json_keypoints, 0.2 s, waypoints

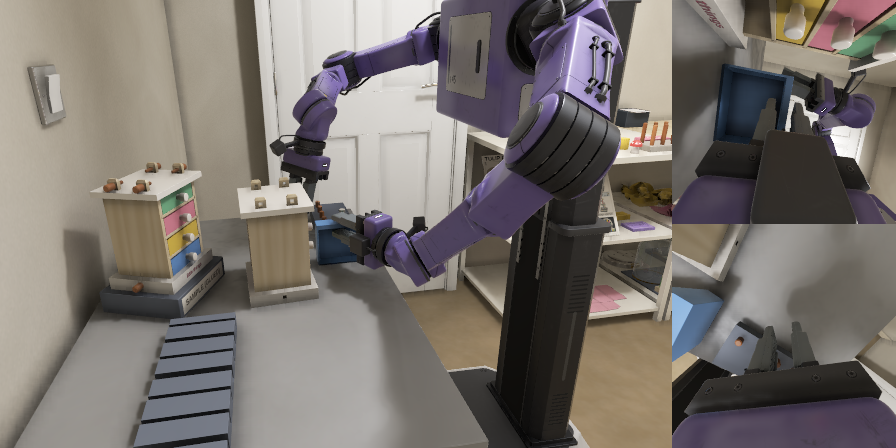R 472 -63 86, 23 4 -97, 74 -65 15, 24. L 396 63 83, 52 -86 0, 0 1 100, 24. Base. Camera 520 936 428, -12 -92 -36, -99 14 -3
{"right": {"points": [444.4, -67.7, 202.4, 455.5, -48.5, 82.4, 487.8, -76.9, 88.8]}, "left": {"points": [333.5, 166.0, 82.5, 395.8, 63.5, 105.1, 395.7, 63.3, 60.9]}, "base": [0.0, 0.0, 0.000]}

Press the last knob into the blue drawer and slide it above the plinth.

{"right": {"points": [411.7, -95.7, 219.3, 404.9, -80.4, 97.8, 444.5, -112.1, 102.2]}, "left": {"points": [317.3, 191.2, 82.4, 380.6, 89.4, 105.0, 380.2, 88.9, 60.8]}, "base": [0.1, 0.0, 0.000]}
